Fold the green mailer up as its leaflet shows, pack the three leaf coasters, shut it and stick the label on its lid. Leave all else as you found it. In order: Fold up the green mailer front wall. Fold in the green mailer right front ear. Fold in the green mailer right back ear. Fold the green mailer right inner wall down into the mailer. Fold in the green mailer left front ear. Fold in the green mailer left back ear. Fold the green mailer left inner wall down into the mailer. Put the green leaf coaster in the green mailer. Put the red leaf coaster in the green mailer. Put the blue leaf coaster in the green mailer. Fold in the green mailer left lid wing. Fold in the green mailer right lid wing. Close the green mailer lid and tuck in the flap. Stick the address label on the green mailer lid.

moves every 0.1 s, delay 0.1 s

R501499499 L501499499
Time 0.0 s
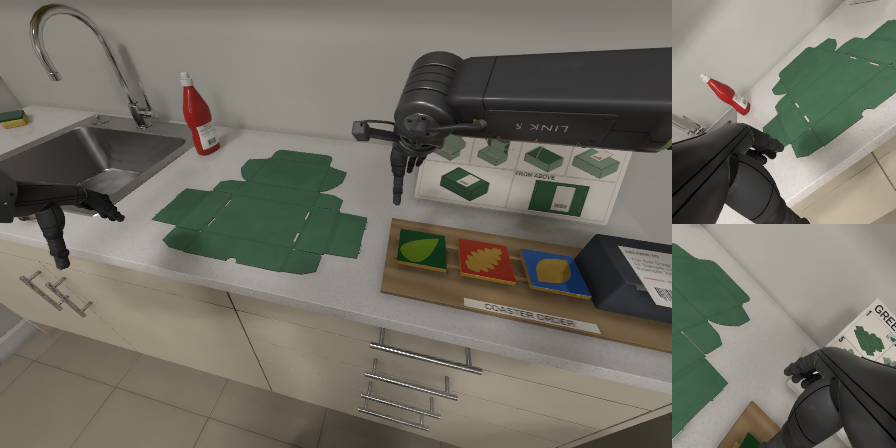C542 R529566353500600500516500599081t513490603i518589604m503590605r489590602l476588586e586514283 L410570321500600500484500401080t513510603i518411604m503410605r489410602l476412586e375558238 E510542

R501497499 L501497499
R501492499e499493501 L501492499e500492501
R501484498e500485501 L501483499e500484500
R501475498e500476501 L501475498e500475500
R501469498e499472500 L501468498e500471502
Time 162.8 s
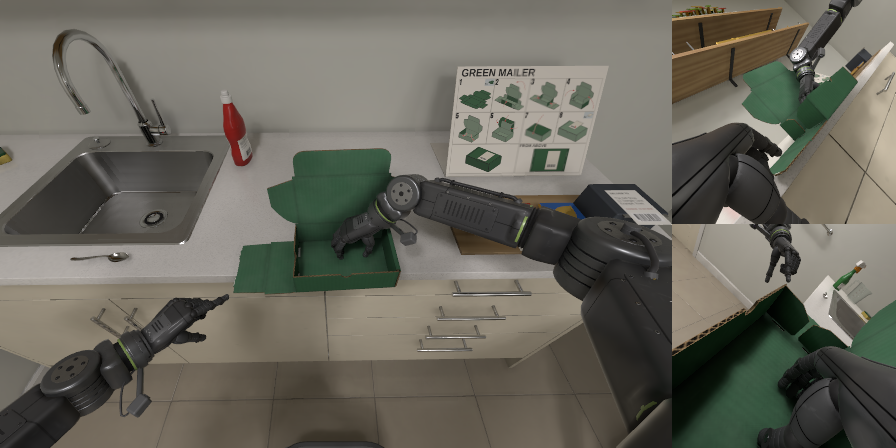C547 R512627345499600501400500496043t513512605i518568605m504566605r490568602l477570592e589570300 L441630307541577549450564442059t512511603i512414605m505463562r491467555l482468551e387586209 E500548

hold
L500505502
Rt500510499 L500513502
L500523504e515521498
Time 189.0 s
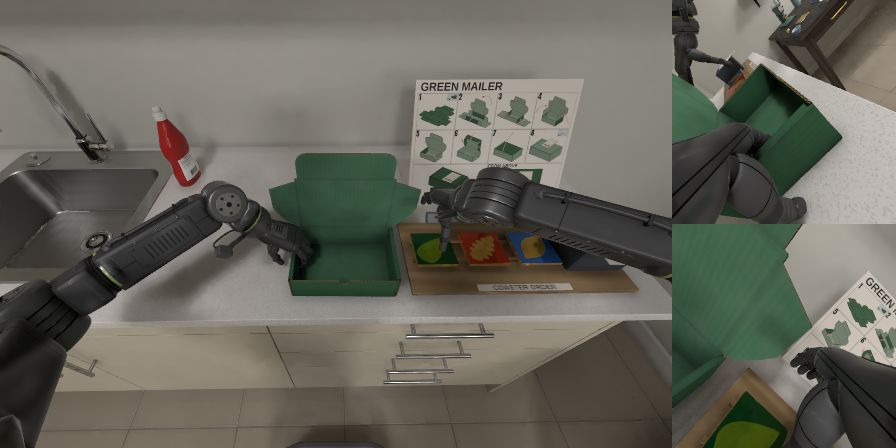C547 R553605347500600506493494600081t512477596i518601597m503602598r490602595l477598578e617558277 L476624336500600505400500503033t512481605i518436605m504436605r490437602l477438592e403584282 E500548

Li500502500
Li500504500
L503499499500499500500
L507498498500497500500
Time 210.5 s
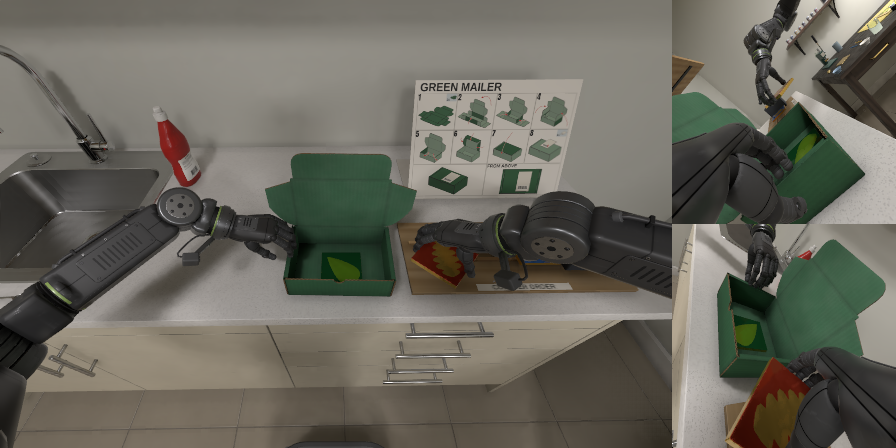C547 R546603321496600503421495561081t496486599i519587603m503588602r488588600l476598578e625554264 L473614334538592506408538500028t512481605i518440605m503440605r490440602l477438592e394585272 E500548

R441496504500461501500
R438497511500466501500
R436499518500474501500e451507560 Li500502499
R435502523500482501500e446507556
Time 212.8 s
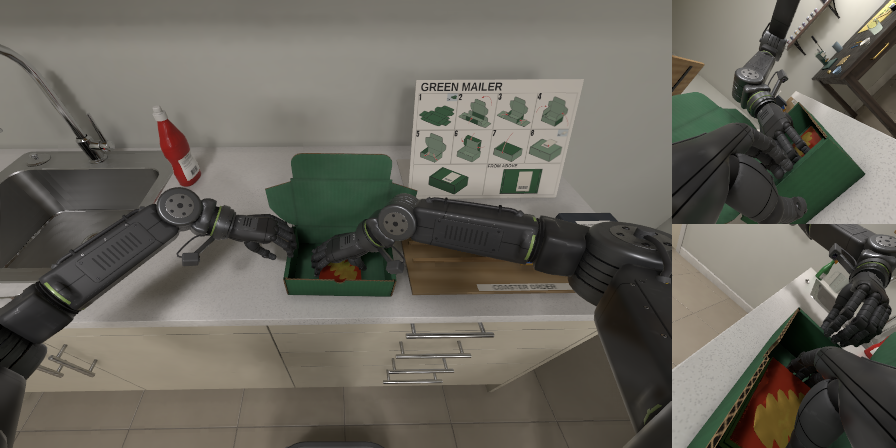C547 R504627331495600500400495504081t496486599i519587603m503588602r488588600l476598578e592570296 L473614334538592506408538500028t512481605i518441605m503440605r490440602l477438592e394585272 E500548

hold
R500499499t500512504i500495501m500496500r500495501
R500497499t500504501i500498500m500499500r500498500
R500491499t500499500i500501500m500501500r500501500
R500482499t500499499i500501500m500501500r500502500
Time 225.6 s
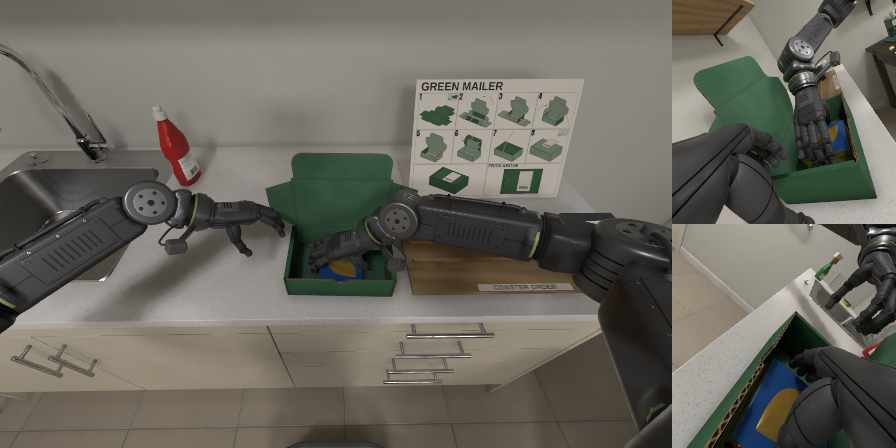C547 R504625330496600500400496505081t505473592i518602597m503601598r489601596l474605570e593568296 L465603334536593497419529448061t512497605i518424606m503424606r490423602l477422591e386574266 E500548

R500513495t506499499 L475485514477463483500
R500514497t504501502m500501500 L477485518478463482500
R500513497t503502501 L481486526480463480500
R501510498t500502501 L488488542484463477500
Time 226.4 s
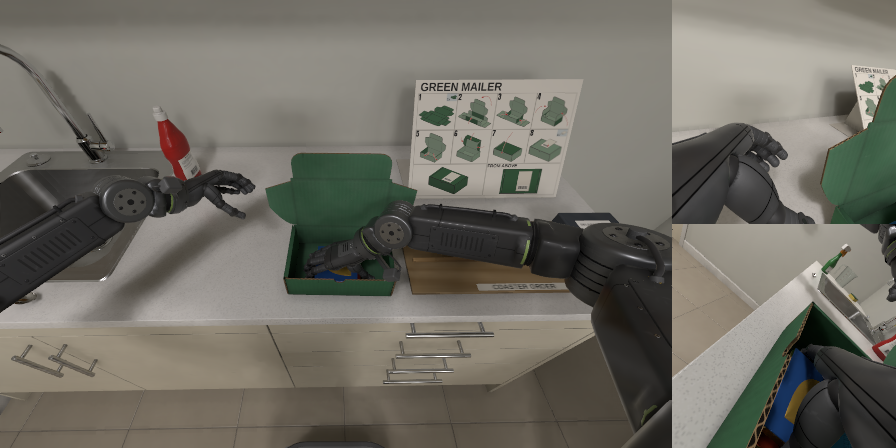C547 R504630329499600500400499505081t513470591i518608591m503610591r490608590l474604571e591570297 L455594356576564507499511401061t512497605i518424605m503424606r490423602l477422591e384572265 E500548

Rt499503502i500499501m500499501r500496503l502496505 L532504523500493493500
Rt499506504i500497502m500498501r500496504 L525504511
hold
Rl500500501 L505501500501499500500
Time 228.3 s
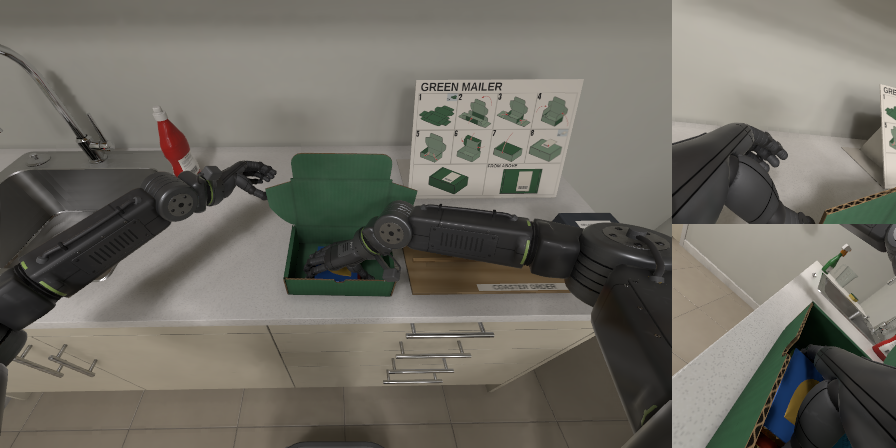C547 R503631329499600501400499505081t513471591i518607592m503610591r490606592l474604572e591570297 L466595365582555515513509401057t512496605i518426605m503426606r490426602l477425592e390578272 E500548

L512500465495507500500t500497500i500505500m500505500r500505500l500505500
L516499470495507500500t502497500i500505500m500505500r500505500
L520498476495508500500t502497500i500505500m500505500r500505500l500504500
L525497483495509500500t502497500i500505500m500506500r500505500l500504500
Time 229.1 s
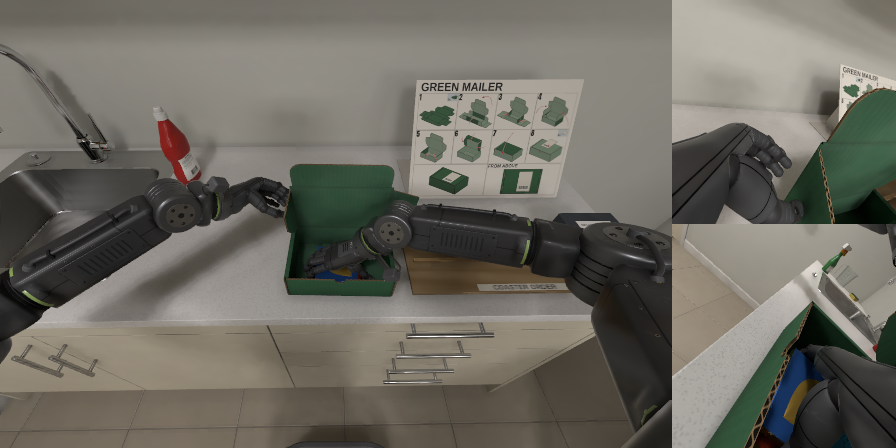C547 R504630329499600501400499505081t513471591i518607592m503610591r490606592l475602573e592570297 L478594350583556496496499400030t509481604i518438605m504439605r490437602l477436592e391578272 E500548

L522486503495507500500t503497501i500505500m500505500r500505500l500504500
L516486503497505500500t503500500i500505500m500501500r500505500l500505500
L512490502i500505500r500505500l500505500
L507495502t504485496i500506498m500504498r500506500l500506500
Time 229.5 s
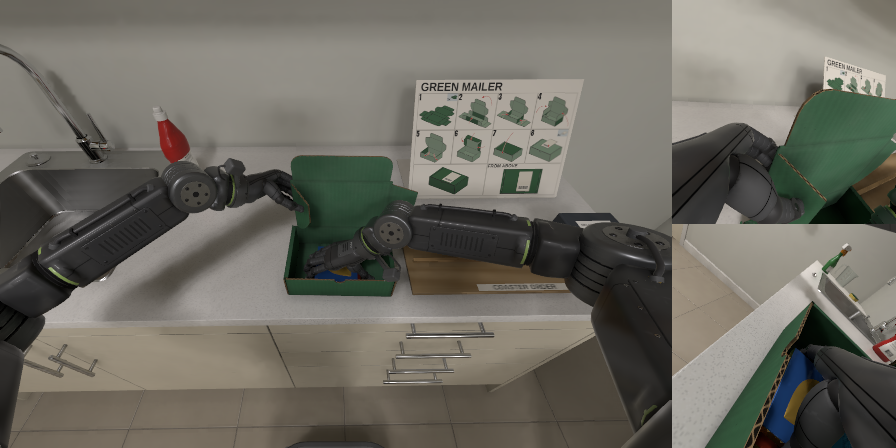C547 R504630329499600501400499505081t513471591i518607592m503610591r490606592l475603572e591570297 L485590350582556486488492401025t510481605i517443606m503443606r490443602l477441592e396577279 E500548

Rl500499501 L503498502t505470490i500511496m500508497r500503499
L502499502t506462483i499516493m500510496r500505498
Rr499500500 L501499503t504473487i499516494m500508497r500507497
Rl500501499 L500499503t502482491i499518493m501511496r500504499l500503500
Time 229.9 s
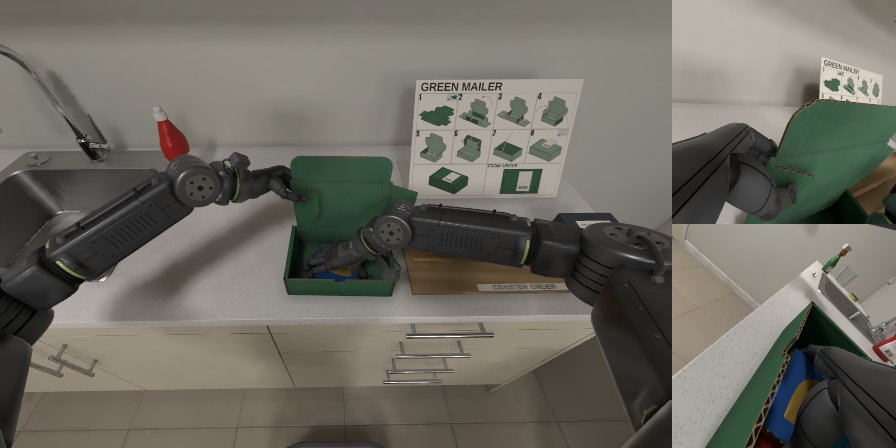C547 R503630329499600501400499505081t513471591i518607592m503610591r490606592l475603573e591570297 L487589351582556485487492401003t513464600i517449604m503448604r490447602l477447592e397577280 E500548

L500499503
L500500503t502481490i501519492m500511496l500504500
L500501504t503478489r501503499l500503500
L501500504t502480491i501516493m500509497
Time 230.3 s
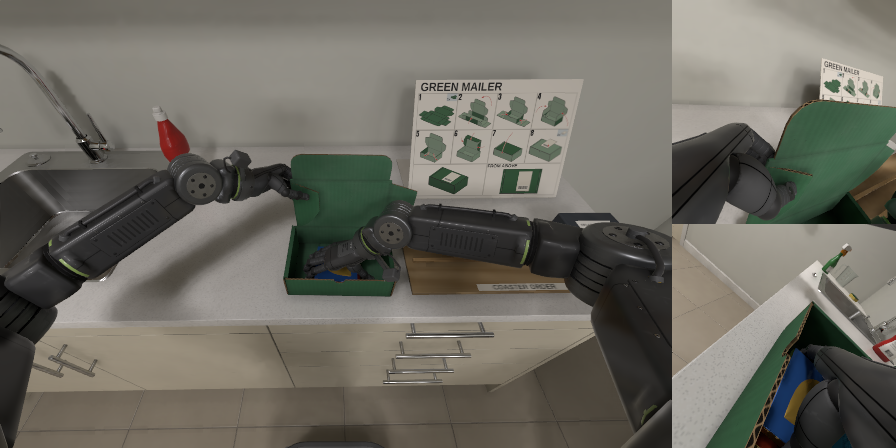C547 R503630329499600501400499505081t513471591i518607592m503610591r489606592l475604572e591570297 L487589353582556485487492401002t512465602i519451604m503451604r490450601l477450592e398577281 E500548

L502500503t501478489
L502500502t501475487l500501500
Lt502474486i498518492m501510495l500502500
Lt502475487
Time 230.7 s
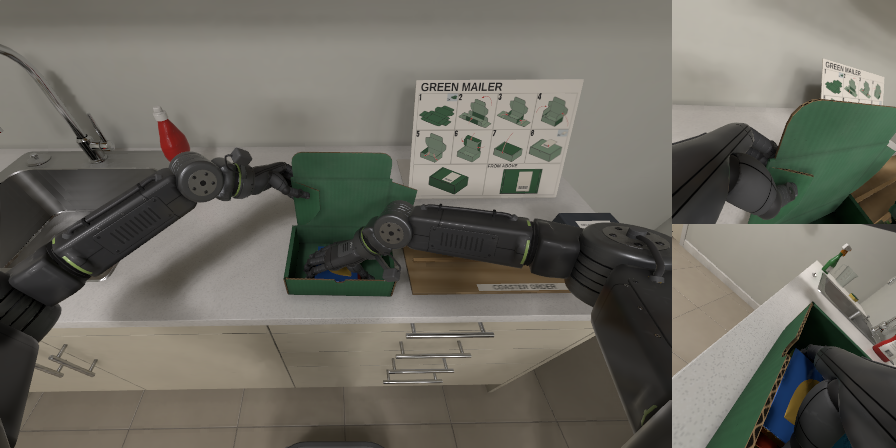C547 R504631329499600501400499505081t513471591i518607592m503610591r489606592l475604572e591570297 L487589354582555485487492401002t511466602i517452604m503452604r490451601l477452592e398577282 E500548

R501505499
R501501498
R501496498
R501488498r501499501l500499501
R501477498t500504503r500497502e503487502
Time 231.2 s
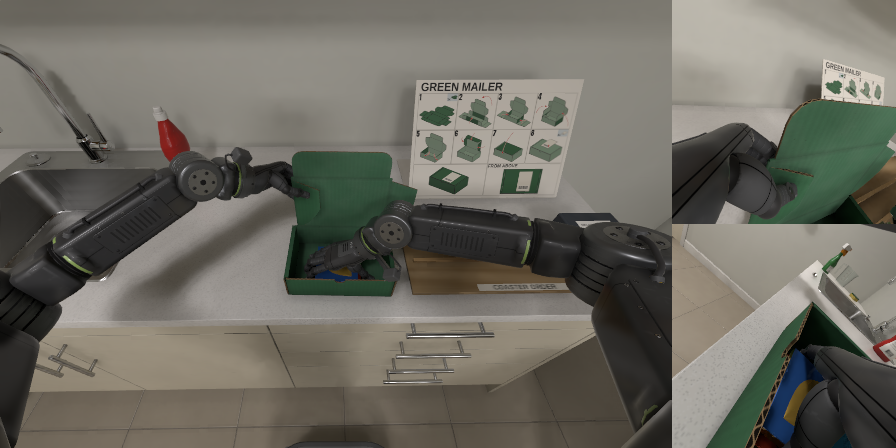C547 R504630329500600500400500505081t512472592i518607592m503609592r489606592l475604572e592570297 L487589354582555485487492401001t511466602i517452604m503452604r490451601l477453592e399577282 E500548

R500459498500500503500t501501500m500501500r500503498l500500499e508480501
R501443497500501505500t501495496i500502498m500502499l500501499e512476499
R508438497497508505500e518472495
R516444497495514502500i500502499
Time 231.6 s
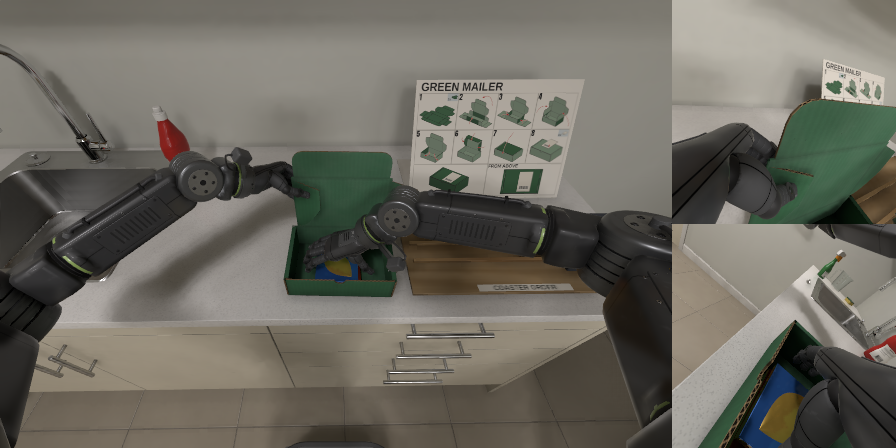C547 R504619328497600500400497505081t513474594i518606593m503607593r489608591l475603572e594564297 L487589354582555485487492401001t511466602i517452604m503452604r490452601l477453592e398577281 E500548

R516462498495513500500
Lt501475487m501511494
hold
R500499500499500500500
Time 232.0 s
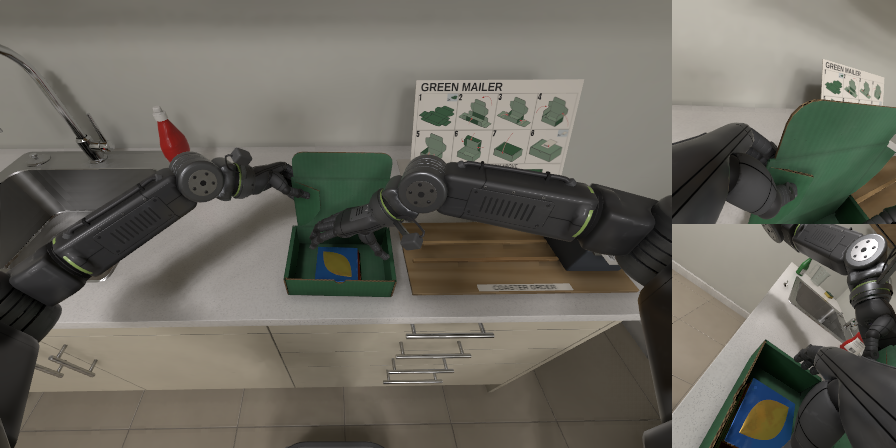C547 R508604327495600496402496518081t513471591i518608592m503608593r489609590l475604572e600557294 L487589354582555485487492401001t511466602i517452604m504452604r490452601l477453592e398577282 E500548

hold
R500500499 Lt501475487m499510495
hold
R510498499498503501500t500505504i500494504m500495504r500493505l501495505 Lt500487495i500509497m500505498r499500500
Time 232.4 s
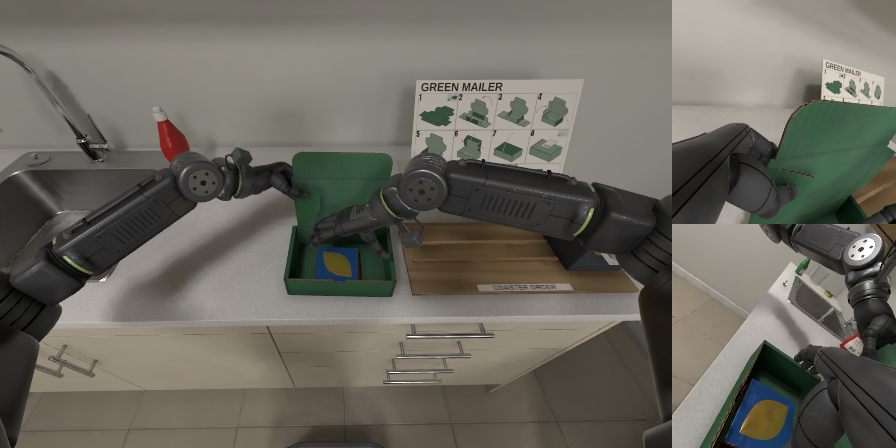C547 R508604327495600495402496519081t513471591i518608592m503608593r489609590l475604572e600557294 L487589354582555485487492401001t511466602i517452604m504452604r490452601l477453592e398577282 E500548

R526495499496509503500t500510508i500489508m500489508r500487509l502490510 Lt501500500i500501500m501500500r500501500
R541493499493514504500t500511508i500488508m500489508r500486509l501490509 Lt500501500i500499500m501499500r500499500l500499500
R549492498491517505500t500508505i500489507m500488507r500487507l501490508 L501502497t500501500i500498500m501498500r501498500l500498500
R551492497491518505500t500505503i500489507m500488506r500487504l500490507 L500502495t499501500i500498500m501498500r500497500l500497500
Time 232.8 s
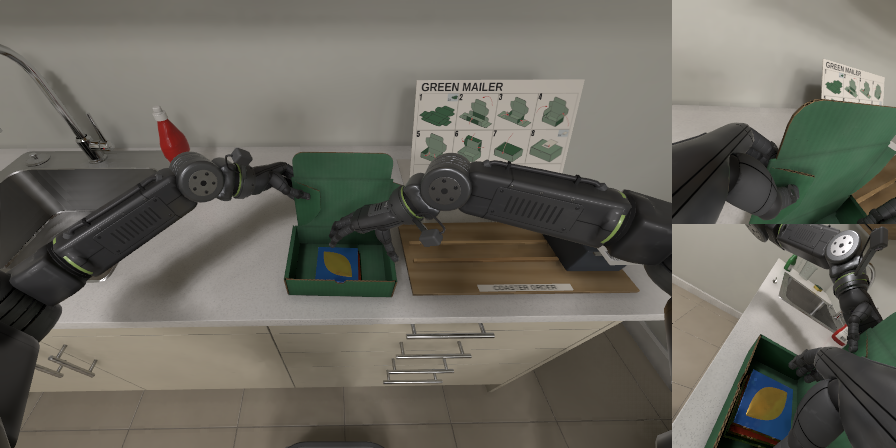C547 R516602327491599491405494529081t513480598i518597600m503598601r489596599l476594581e605557290 L487589354582555485487492401005t512469603i517451605m505451604r490451601l477453592e399577281 E500548

R551492498491518506500t500504502i500490505m500489504r500488502l500490506 L498502495t499502500i500497500m501497500r500496500l500496500
R549492499491519506500t500505503i500489503m500489502r500490501l500491505 L493501495t500510500i500491500m500490500r500490501l500490500
R547493503490521508500t500507503i500491501m500489500l500494503 L489501496t501518500i500483499m499484500r500489501l500486500
R541494506490523510500t500510503m500495500r500495500e521495467 L481501496t502525500i500479500m498480500r500486502l499481500e489495491
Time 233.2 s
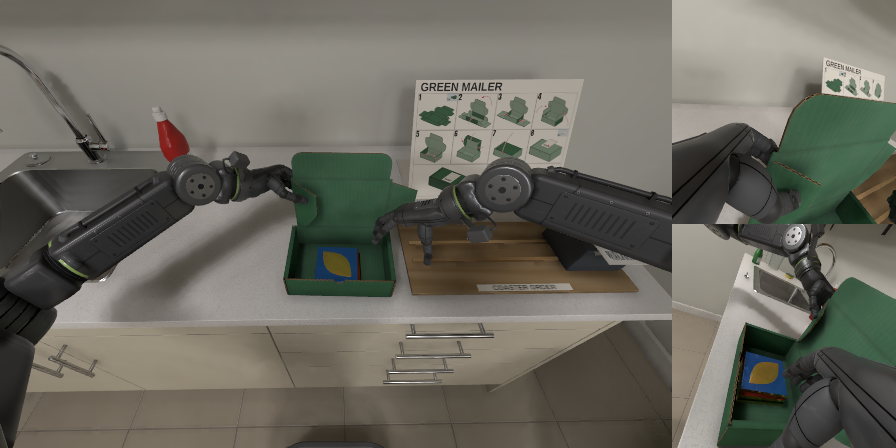C547 R535599327480596483416492553081t513487602i518581606m503581605r490581602l477581589e619556274 L485590352582556485487492401026t511479604i518441605m505440604r490442601l477442592e396577280 E500548

R534495510492524512500t500513502i500496500m500495500r500496500 L473501496t502529498i500482500m498482500r499483501l500482499
R527496513493524512500t500508501i500497500l500498501 L465501496t501515500i500490501m499490501r499486500
R523497514493525513500t500505500i500497500 L461501496t500502500i500497500
R521498514493525513500t500501500i500499500 L462503486502504507500t500495501
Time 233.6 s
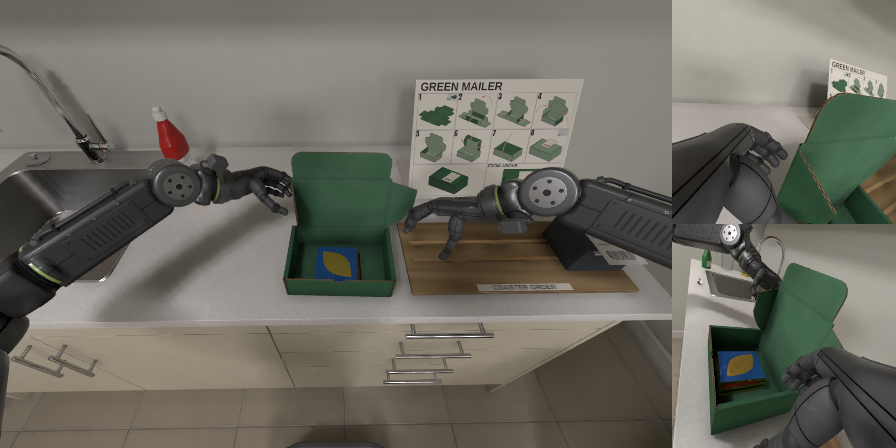C547 R545597331461590482436487576065t513499605i518577605m503577605r490577602l477579590e624555265 L475590351582556485487492401066t513502604i518423605m504424605r489425602l477425591e391575274 E500548

R520498514494525513500t500508501i500496501m500497500 L468505468506511519500
R520498515494525513500t500502500i500499500m500500499 L483507453511519529500r500499500l500499500
R519497517494525514500t500505500i500497500m500499500 L501509446515525534500
R516496522495525515500t500510500i500495500m500498500 L519511446517529533500l500499500
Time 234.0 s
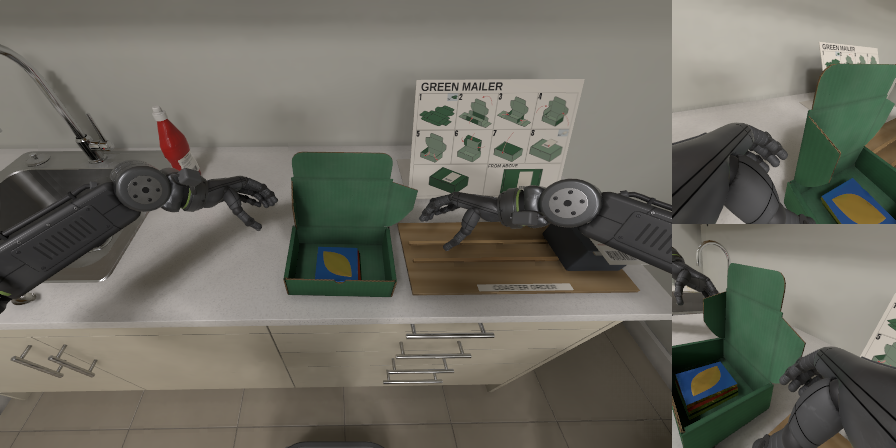C547 R551596336445583488459486590059t513503605i518575606m503575605r490577602l477579590e626555260 L467593341566573481476496403062t513498604i518424605m504424606r489423602l477424591e386571269 E500548

R512496529495524515500t500499500i500502500m500501501 L531512449518531532500l500498499
R507495536496524516500m500502500 L542514457519533529500
R503495541496523517500m500502500e492501519 L551516470520535525500e532508540
R496496544497523517500e489499526 L560520486520537521500e545512549
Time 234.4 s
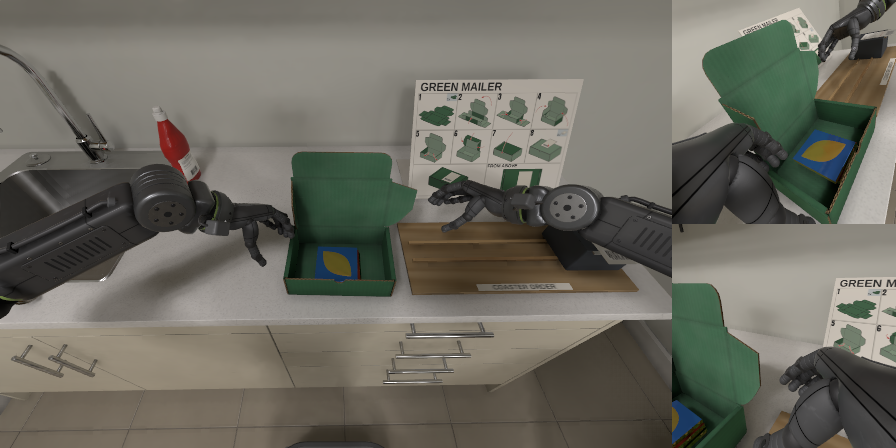C547 R554595347429571501489487599059t513504605i518576606m503576605r490577602l477579590e626556260 L476598325527595482443501418062t513498604i518424605m504424606r489423602l477424591e387570272 E500548

R488498546498521516500e485500532 L567524501519538518500
R478500540499516513500 L564534513516533514500
R469502528500509509500 L555546521511522508500
R471503516 L538550520506512504500
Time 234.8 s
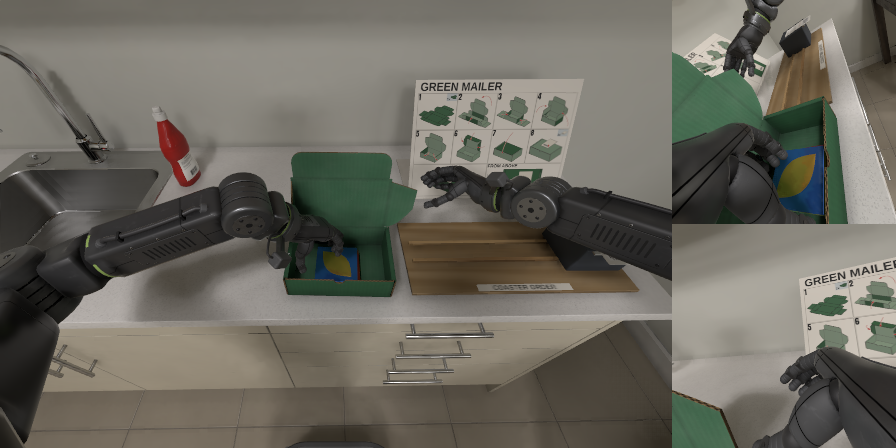C547 R549594362420557516513491599061t513503605i518576606m503576605r490577602l477579590e621556269 L496608326502600497414500448062t513498604i518424605m504424606r489423602l478424591e404574288 E500548

R480501506501502502500 L520544512
L507529504
L500515500
hold
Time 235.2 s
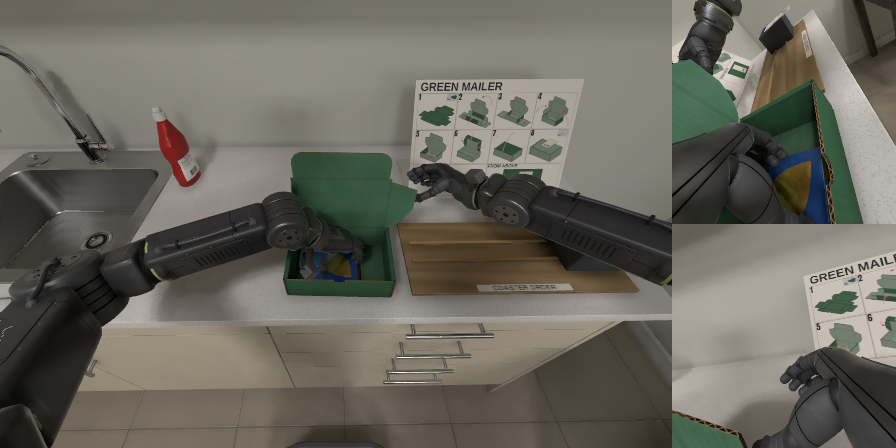C547 R543595365418555518516491598061t513503605i518576606m503576605r490577602l477579590e618561274 L504620331500600501411500455061t513498604i518424605m504425604r489423602l478424591e414581292 E500548

L498509500m500498501
Lt500500501
Lt500499501
Lm500497502
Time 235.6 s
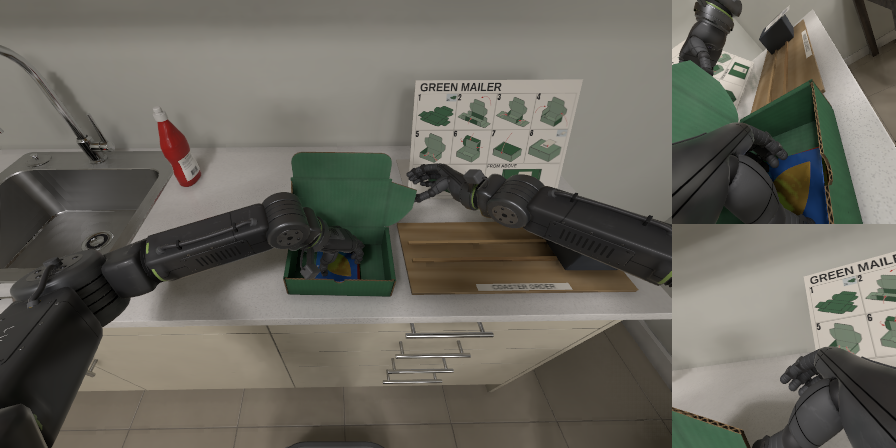C547 R543595366418555519516490598061t513503605i518576606m503576605r490577602l477579590e618562275 L504620332500600501411500455061t513499604i518424605m503425604r489423602l478424591e415581293 E500548

hold
R498500500 Lm500496502
R497500501 Lt500498500
Lm500495502
hold
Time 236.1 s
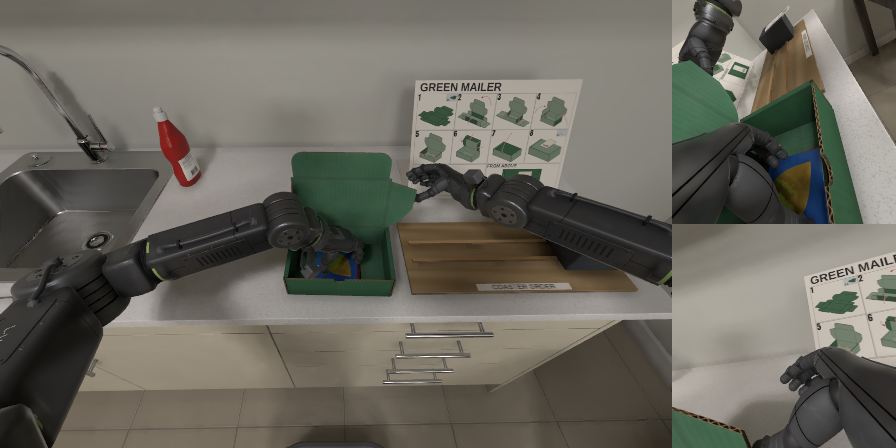C547 R543595366418555519516490598061t513503605i518576606m503576605r490577602l477579590e618562275 L504620332500600501411500455061t513499604i518424605m503425604r489423602l478424591e415581293 E500548

Lm500494502
hold
hold
R497500486499498500500t500503500i500496500m500495500r500495500l500495501 Lt500498500m499494502
R493500473498496500500
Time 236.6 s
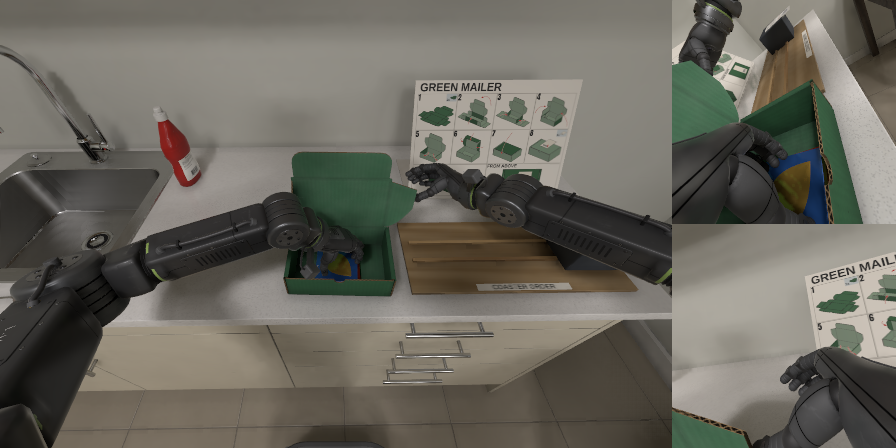C547 R542595366418555519516490598061t513503605i518576606m503576605r490577602l477578591e618562275 L504620332500600501411500455061t513498604i518424605m504425605r489423602l478424591e414581293 E500548

R490500465497495500500i500496500m500495500r500495500l500495501 Lm499493502
R487500466495494500500t500503500i500496500m500495500r500495500l500494500 Lt500497501
R482499471495493500500t502502500i500496500m500495500r500495500l500494500
R478499477495492500500t502502500i500496500m500495500r500495500l500495500 Lt500497501m500492502
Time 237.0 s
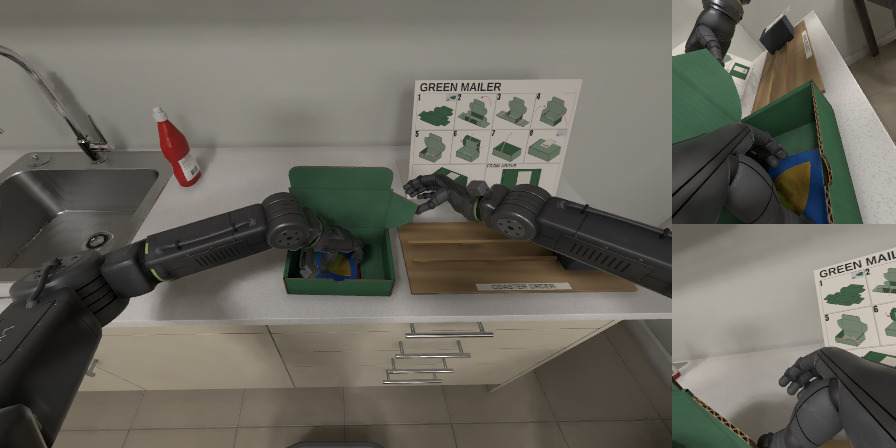C547 R539595355418555512510494599048t511510605i518571606m503570605r490570602l477570592e620562270 L504620332500600501411501455061t513498604i518424605m503425605r489423602l477424591e414581293 E500548

R474498484494491500500t502503500i500496500m500495500r500495500l500495500e496490510
R471497491494490500500t502503500i500495500m500495500r500495500l500495500e492489517 Lm500491502
R469495498494491500500t503503500i500495500m500495500r500495500l500495500
R470494502494492500500t504503501i500495500m500495500r500495500l500495500
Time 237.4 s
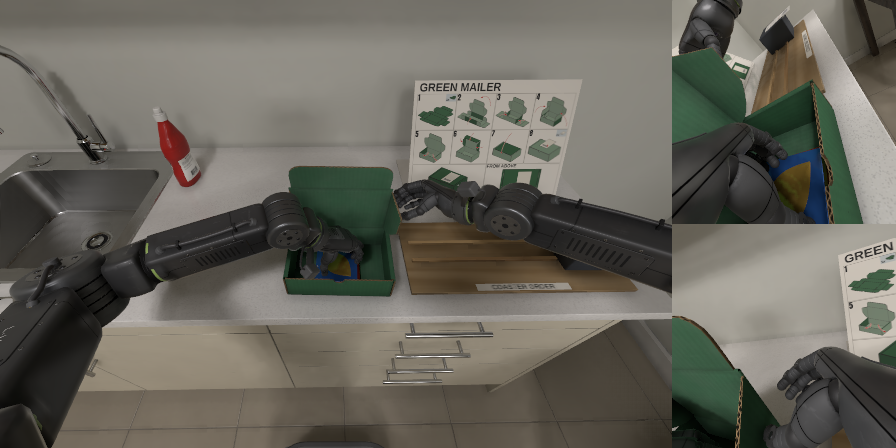C547 R530594349417556498499501600032t509519604i517564606m503562605r490563602l477563592e619558274 L504620332500600501411500454061t513498605i518424605m503425605r489423602l477424591e414581293 E500548

R474490504494493500500i500494500m500495500r500495500l500495500
R479487504495493500500t503503501i500494500m500495500r500495500l500495500 Lm499490502
R485487504497495500500t503500500i500494500m500497500r500495500l500495500
R489490504i500494500m500500499r500494500l500495500
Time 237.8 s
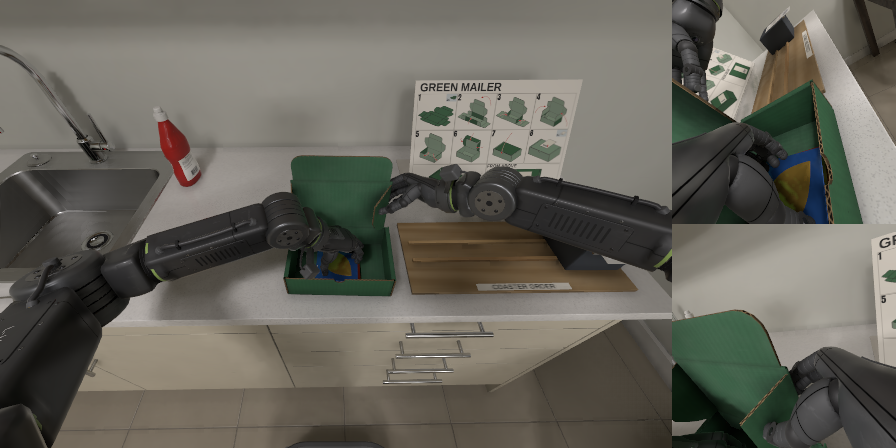C547 R523591350418555488491507599027t510519605i517558606m503558606r490557602l477557592e615557280 L504620332500600501411501454060t513497605i518424605m503424606r489423602l477423591e414581293 E500548

R493494503t503504499i500498499m500499499r500499500
R496498503t503519496i500493498m500495499r500498499 Lt499498499
R498500503t505532489i500488496m500492498r500496499 Lm499490501
R499500504t505536483i499482493m500490496r500495498l500499500 Lt499499499
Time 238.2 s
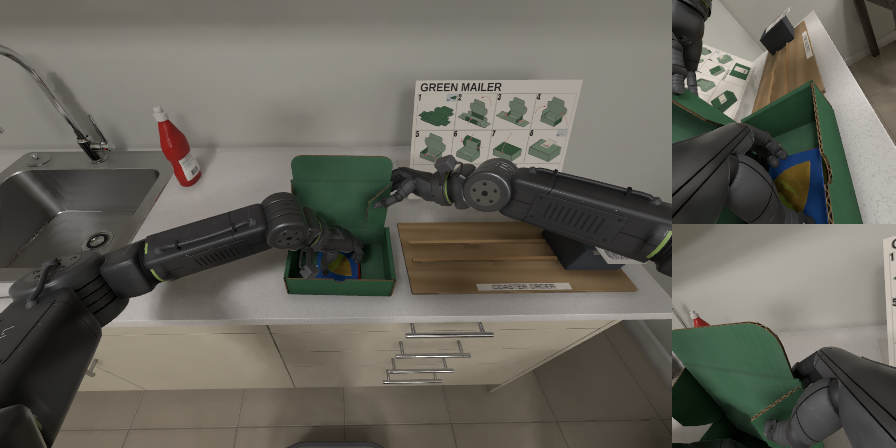C547 R521589351418555487490507599017t511525604i517555605m503555605r489555602l477554592e614556282 L504620332500600502411501455060t513497604i518424605m503424606r489423602l477423591e414581293 E500548

R500500504t503524488i499483493m501491496r500496499 Lm499490501
R500500504t502519491i499481492m501489496r501496499l500497500
R501500504t502518491r501497499 Lt499500501
R500501504t501513494i502485494m500492497l500497500 L499509500
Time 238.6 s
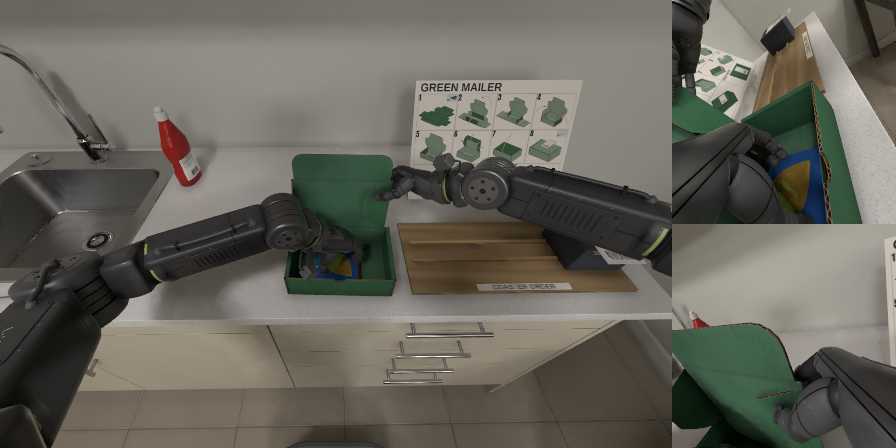C547 R521589352418555487490507599002t512535602i513549604m504550603r490551601l477551592e613557283 L504620332501600502411502455060t513497604i518424605m503423606r489423602l477423591e414581293 E500548

R500501504t502515493r500499500 L501504500
R500501504t502519491i503484494m500493497 L502497500
R500501503t500512495i501489496m500495498 L502488500
Rt500515493i500487495m500494498r500499500 L500478499499498500500t500501500m500494500
